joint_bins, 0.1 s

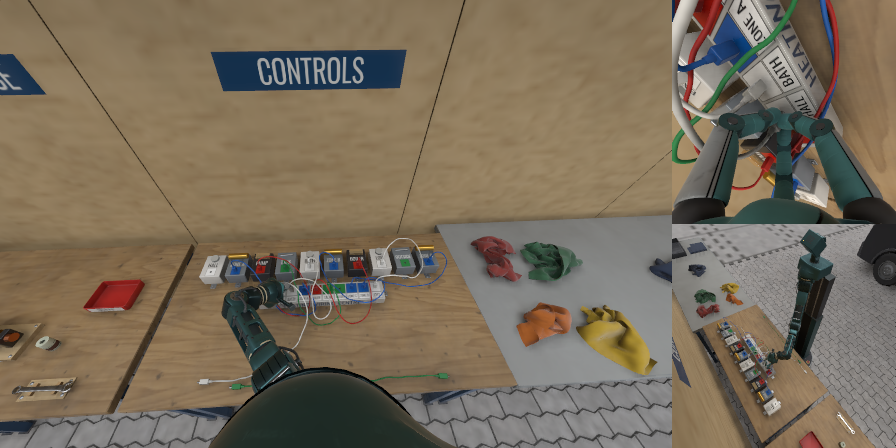R joints -33 23 60 -59 -82 -60, 557 139 65, 45 -10 -89, -28 93 -25, 3, tips 0 -13 152, -1 -1 149, -13 8 151. Torso joints 830. Base. Camera 105 -15 877, 69 -11 -71, -16 -99 0

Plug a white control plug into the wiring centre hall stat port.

128 127 131 128 127 127 12 128 129 127 127 127 126 129 127 127 128 128 128 128
